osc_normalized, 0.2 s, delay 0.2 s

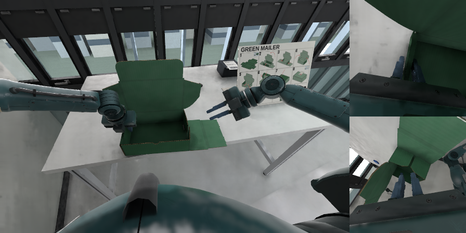R 457 -218 129, 20 75 -63, -79 -26 -55, 17. L 511 122 46, 31 0 -95, -10 -99 -3, 19. Base. Head -10 46. Camera 108 -14 512, 68 -12 -72, -17 -99 0

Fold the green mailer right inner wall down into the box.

[-0.044, -0.212, -0.143, -0.111, -0.387, 0.177, 0.85, -0.002, 0.001, 0.001, 0.010, 0.012, 0.009, 1.00, 0.000, 0.000, 0.000, 0.000, 0.000]
